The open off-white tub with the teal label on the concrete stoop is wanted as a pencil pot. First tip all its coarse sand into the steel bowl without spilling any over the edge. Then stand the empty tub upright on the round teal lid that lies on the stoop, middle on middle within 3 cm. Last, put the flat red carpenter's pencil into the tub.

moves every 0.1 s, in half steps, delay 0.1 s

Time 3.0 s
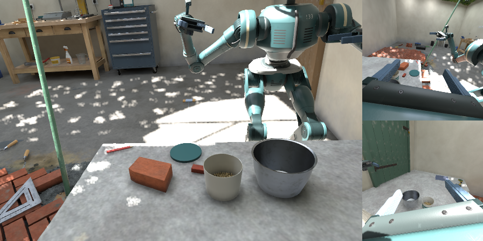C527 R516536517530507405409472469110e515595607 L629548476402507518518511598110e720589515

hold
R500504500 L500504500
R500514500e500514500 L500514500e500514500
R500530500e500530500 L500530500e500530500
R500544500e500542500 L500544500e500542500
R500552500e504550502 L500552500e500548503
R500552500e504550502 L500552500e500550503
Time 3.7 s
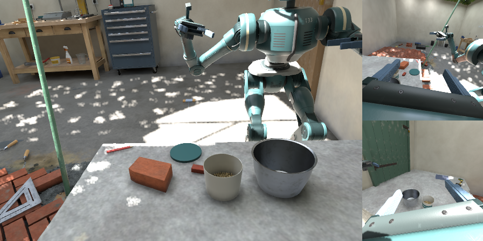C527 R517543517530507405409472469110e516603607 L630555476402507518519511598110e720596515

R500550500e503548500 L500550500e500548503
R500544500e500542500 L500542500e500542500
R500542500e500542500 L500542500e500542500
R500540500e499540498 L500540500e500542500
R500540500e499540498 L500540500e500542500
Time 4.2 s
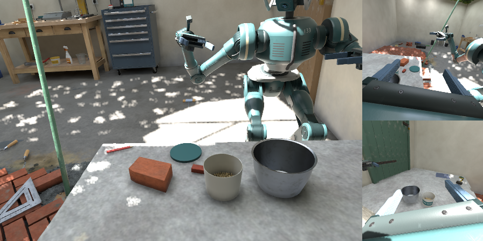C527 R517556517530507405409472469110e516615607 L630567475402507518518511598110e720608515

R500542500e500540500 L500542500e500540500
R500540500e500540500 L500542500e500540500
R500538500e499538498 L500540500e500540500
R500536500e497538500 L500536500e500538497
R500532500e493534498 L500530500e500536494
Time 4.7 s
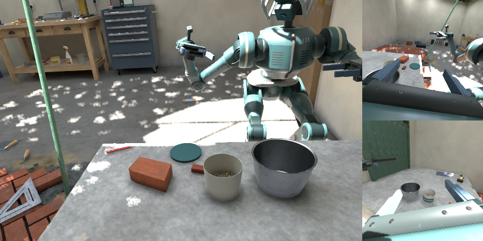C527 R517566517531507405409472469110e516625607 L630578476402507518518511598110e720619515

R500518500e492520497 L500516500e499522496
hold
hold
R500500500
hold
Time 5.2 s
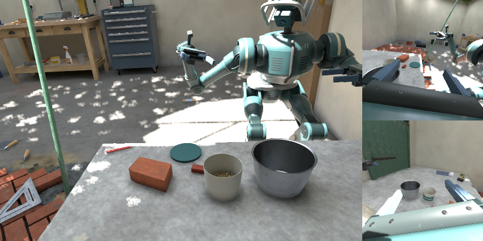C527 R516569517531507405409472469110e515628607 L630581476402507518518511598110e719621515

hold
R502506496
R505514488501502502500
R508530472504504505500
R510546454507506505500
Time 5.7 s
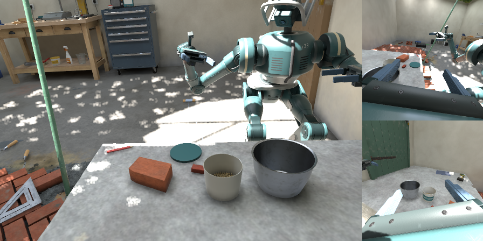C527 R517572514529508405409471470110e516628607 L630581476402507518519511598110e719621515

R509562437510510505500
R507572425515514505489
R504576419517516504500
R502578419520516501478
R496578416521516497500
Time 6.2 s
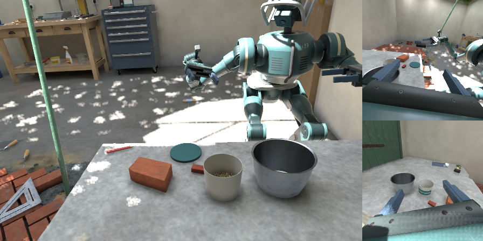C527 R519590495518522404407471476091e513624607 L629581476402507518518511598110e719621515

R492576417523518493484
R491564428520516493500
R490548448516514494500e483488456
R487536458512512495500e509540440
R490532461510512494500e527568427
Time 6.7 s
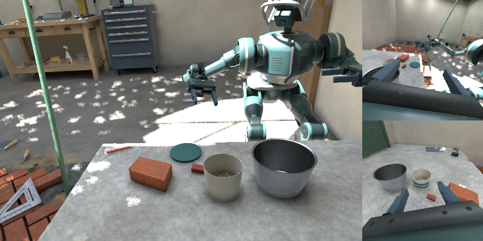C527 R517605479508537407403479484075e507619596 L630581476402507518518511598110e720622515

R492536454512512492488e537570415
R488546437516516488500e550572393
R484554421518518484485e563564377
R487554411518520481500e569548372
R485552407518520481486e570528376
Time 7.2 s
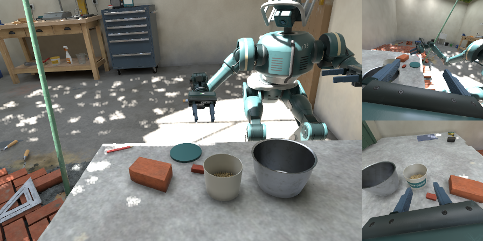C527 R515617461500549413400492495051e521636568 L629581476402507518518511598110e719622515

R484546402516520481500e565508386
R484540402511520482500e559492396
R485532412510518484500e549482410
R487524427508514488500e538476428
R488516447505510490500e525478449
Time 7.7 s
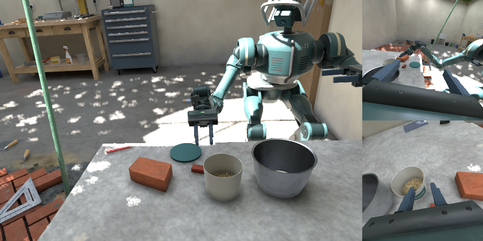C527 R513627438496559419401506509040e535634543 L630581476402507518518511598110e720622515

R491510468502508496500
R492506488
R495502497
hold
hold
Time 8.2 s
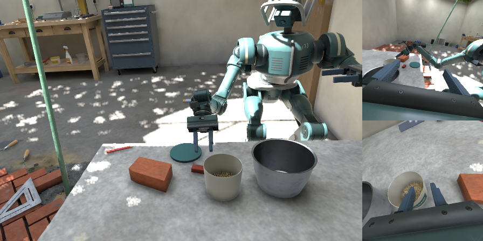C527 R511628433495560420401508513040e536632539 L630581476402507518519511598110e719622515

hold
hold
R498500501
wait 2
R499510493e513502491
R500522482500500500496e530502479
R501538465e543500468
R500548455499500498493e547492462
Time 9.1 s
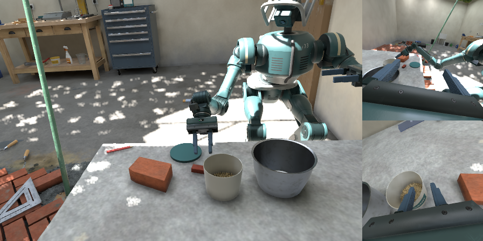C527 R511631431495560420401508513036e541632535 L629581476402507518519511598110e719622515

R502552453e547488459
R500546457e532482467
R501536467
R499524477
R499512490
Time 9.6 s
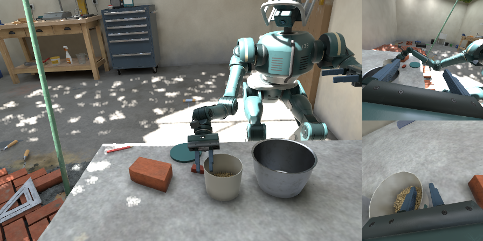C527 R512642420495560420401509512033e548628528 L629581476402507518518511598110e720621515

hold
R500500500
R500500500500500500467
hold
hold
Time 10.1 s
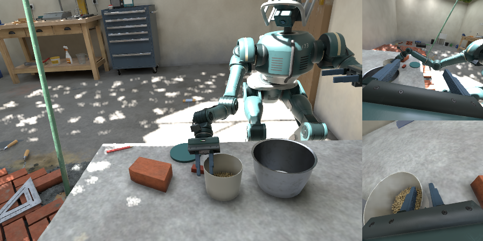C527 R512643420495559420401509512024e548628528 L630581476402507518518511598110e720622515

hold
hold
hold
R500502500502500499500
R500496500
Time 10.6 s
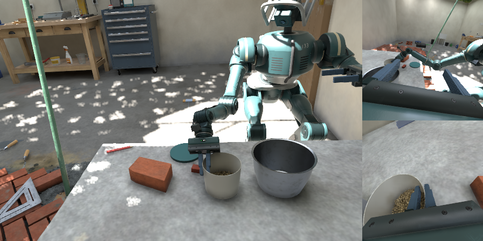C527 R512643420495560420401508512011e548628528 L630581476402507518519511598110e720622515

R500490500
R500474500
R500458500
R499446498
R500450500
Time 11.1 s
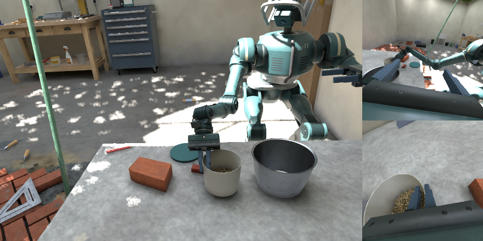C527 R511637420495560420401507512012e548626527 L629581475402507518519511598110e719621515

R501462502
R501472502497502497500
hold
R500492500499500496500
hold
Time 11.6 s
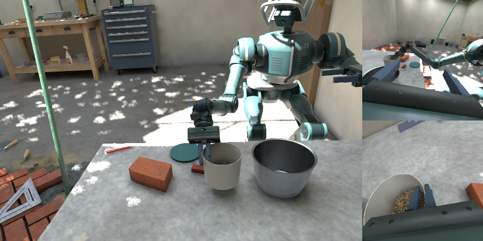C527 R512632420495560420401508513012e548624526 L629581475402507518519511598110e719621515

hold
hold
hold
R503494500
hold
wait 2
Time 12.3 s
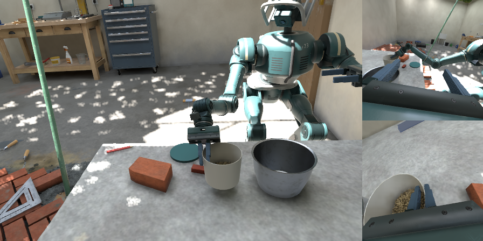C527 R512632419495560420401508513012e548624526 L629581475402507518519511598110e719622515

R503486500
R504474499500498500500
R510454496501496507500
R516436497500494513500
R528418492500492521500
R536408490501490528500
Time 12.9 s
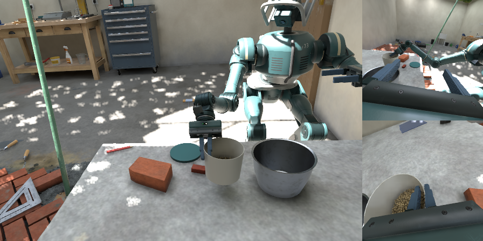C527 R514622419493560420400501510012e548620523 L629581475402507518519511598110e720622515

R543408489501488531500
R545416490501488531500e504472483
R546430489500488534500
R546440489500488534500
R549448489498488534500
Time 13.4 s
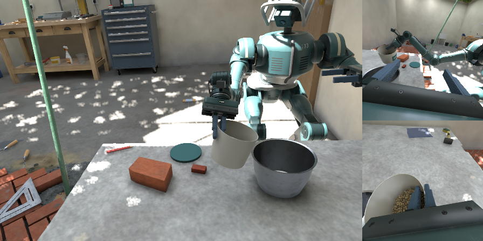C527 R524603416484558420404473500011e549615519 L629581475402507518519511598110e719622515

R547456491498488534500
R549464492497488537500
R547470493498488534500
R546480495498488534500
R544484496496486535500
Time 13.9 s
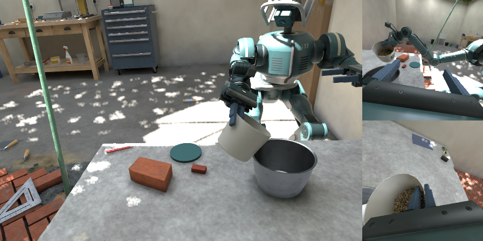C527 R537593413475549416419442491011e553614518 L629581475402507518519511598110e719622515

R543492497493486535500e496520511
R538496499493488535500
R531502499495490531500
R524502500494490526500
R517504501494494518500
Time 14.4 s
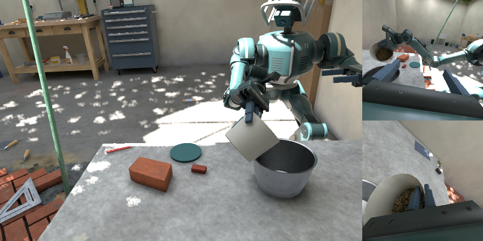C527 R547592413471537411441421486011e553619520 L629581475402507518519511598110e719622515

R510502502498496513500
hold
hold
R500496500500500503500
hold
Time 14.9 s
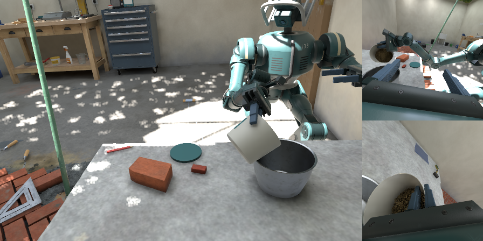C527 R549593413472533410447417486011e553620521 L629581475402507518519511598110e719622515

hold
hold
hold
hold
R503494503497500505500
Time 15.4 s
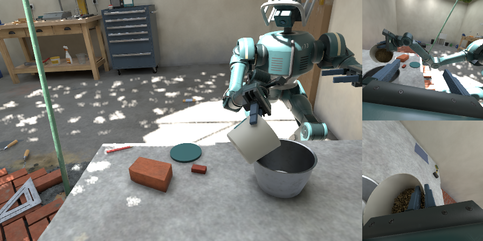C527 R549593413471533410447416486011e553620521 L629581475402507518519511598110e719622515

R507494505496502511500
R514498507496502520500
R521500509494502526500
R526502509492502533500
R532502509492504536500e499518511
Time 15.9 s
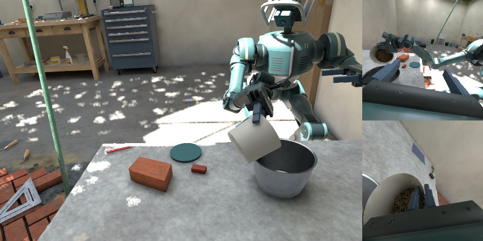C527 R552594414466525410460409490011e553624523 L629581475402507518519511598110e719622515

R533502511490504538500
R533502511490504538500
R533500511492502536500
R535500510493502535500
R531500508493504532500
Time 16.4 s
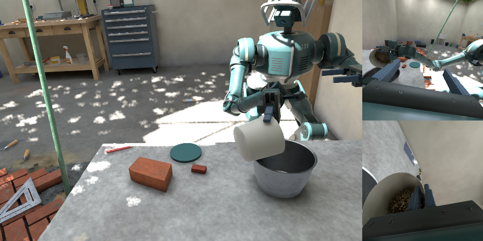C527 R560595417458506409490401498011e554628526 L629581475402507518519511598110e719622515

R529500506495504531500
R526496506494502529500e498502501
R524494506495502528500e497500503
R524494506495502525500e500498500
R524494506495502525500e503500500
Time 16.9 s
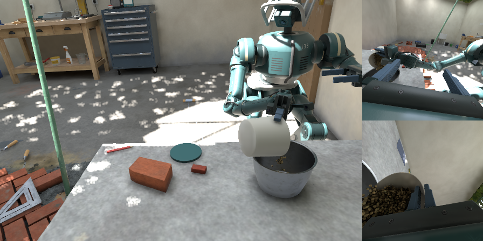C527 R567595418456492411514401502011e555629526 L629581475402507518519511598110e719621515

R525496505495502525500e502500499
R524496503495502525500e502500499
R525496505495502525500e502500499
R522498504495502525500e502500499
R522500504498502525500e502500499
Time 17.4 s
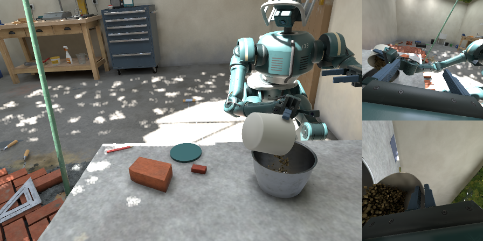C527 R574594420457479412534406506011e556630526 L629581475402507518519511598110e719622515

R524502503498502525500e502498499
R525502505495502525500e502500499
R524504503495502525500e502498496
R525508502497504527500e503498497
R525508502497504527500e503498497
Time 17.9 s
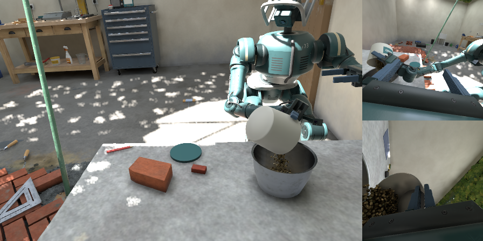C527 R580595421461467414554416508010e556629526 L629581476402507518519511598110e720622515

R525514502498502525500e502500499
R524514503498502525500
R517510501497502521500
R511508501499502514500
hold
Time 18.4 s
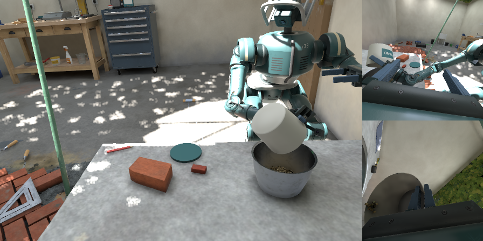C527 R586598421467457416571430508010e557629526 L630581476402507518519511598110e719622515

hold
hold
hold
hold
hold
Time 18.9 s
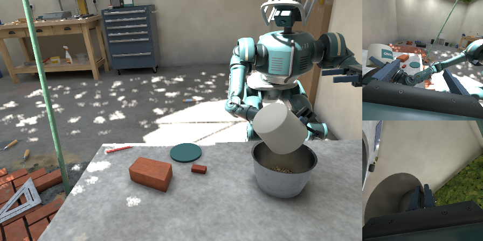C527 R586598421468457416572431508010e557629526 L630581476402507518519511598110e719622515

hold
hold
R500502500
hold
R500500500
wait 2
R496496501499500496500
R491492502499502490500
